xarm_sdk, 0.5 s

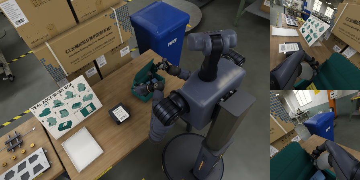R 553 -108 959, 68 47 -57, 52 -85 -8, 0, tips 16 39 124, 23 55 126, 6 53 126, -10 43 56, -22 42 51. L 516 110 959, 79 -22 -57, -21 -97 9, 0, tips 16 -37 124, 27 -53 126, 6 -51 125, -10 -43 56, -22 -42 51. Base. Camera -263 525 2047, 55 -27 -79, -60 -79 -14
right.set_servo_cartesian([553.0, -108.2, 958.8, -171.8, -55.1, 25.0])
right.set_gripper_position(1)
right.move_thumb(15.6, 38.8, 123.7)
right.move_index(23.1, 54.6, 125.8)
right.move_middle(6.4, 53.3, 126.2)
right.move_ring(-10.2, 42.8, 55.6)
right.move_little(-21.9, 41.5, 50.7)
left.set_servo_cartesian([515.9, 110.1, 958.7, 171.3, -54.6, -5.3])
left.set_gripper_position(0)
left.move_thumb(16.3, -37.4, 124.0)
left.move_index(26.8, -52.7, 126.4)
left.move_middle(5.9, -51.0, 125.5)
left.move_ring(-10.2, -42.9, 56.1)
left.move_little(-22.1, -42.3, 50.8)
base.move(0.0, 0.0, 0.0)

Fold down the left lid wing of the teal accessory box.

right.set_servo_cartesian([526.3, -112.1, 910.8, -155.3, -52.9, 12.6])
right.set_gripper_position(0)
right.move_thumb(15.6, 55.5, 116.8)
right.move_index(21.8, 42.7, 120.8)
right.move_middle(4.9, 38.9, 118.7)
right.move_ring(-10.6, 42.3, 56.1)
right.move_little(-21.2, 40.7, 51.5)
left.set_servo_cartesian([488.9, 105.6, 911.6, 156.4, -52.7, 5.7])
left.move_thumb(15.5, -55.2, 117.0)
left.move_index(19.7, -37.1, 119.2)
left.move_middle(5.0, -41.9, 119.8)
left.move_ring(-10.7, -42.4, 55.9)
left.move_little(-21.6, -41.9, 51.1)
